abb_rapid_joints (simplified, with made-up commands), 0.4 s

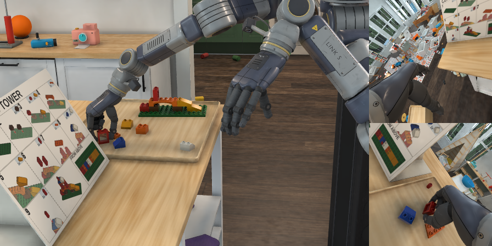R joints -33 88 120 72 -57 -40 -72, 633 -176 24, 0 0 -100, 99 12 0, 17, tips 15 24 124, 15 69 125, 7 44 74, -10 40 66, -22 39 59. L joints 77 60 -51 131 50 -116 44, 369 345 231, 0 0 -100, -91 -42 -1, 96, tips 15 12 123, 21 -106 124, 4 -106 125, -13 -107 122, -28 -104 102. Torso joints 558. Base. Camera 714 1312 617, -20 -91 -36, -97 23 -4
T_ROB_R: MoveAbsJ [-32.8,88.4,120.1,71.8,-57.4,-40.2,-71.5], v10, fine, tool0;
T_ROB_R: g_MoveTo 17.0;
T_ROB_R: Set_thumb [15.3,24.2,124.2];
T_ROB_R: Set_index [15.1,68.7,125.4];
T_ROB_R: Set_middle [6.5,43.8,73.9];
T_ROB_R: Set_ring [-9.5,40.3,65.7];
T_ROB_R: Set_little [-21.5,39.2,59.3];
T_ROB_L: MoveAbsJ [77.2,59.7,-51.1,131.4,49.9,-115.6,43.6], v10, fine, tool0;
T_ROB_L: g_MoveTo 96.0;
T_ROB_L: Set_thumb [15.0,12.0,123.1];
T_ROB_L: Set_index [21.1,-105.7,124.2];
T_ROB_L: Set_middle [4.0,-106.2,125.3];
T_ROB_L: Set_ring [-12.6,-106.9,121.5];
T_ROB_L: Set_little [-28.2,-104.4,102.2];
Set_torso [558.0];
Set_base [0.0,0.0,0.0];

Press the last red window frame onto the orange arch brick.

T_ROB_R: g_MoveTo 0.0;
T_ROB_R: Set_thumb [18.8,60.1,110.2];
T_ROB_R: Set_index [20.8,34.2,110.3];
T_ROB_R: Set_middle [6.6,43.8,70.9];
T_ROB_R: Set_ring [-9.5,40.3,63.2];
T_ROB_R: Set_little [-21.0,39.2,56.8];
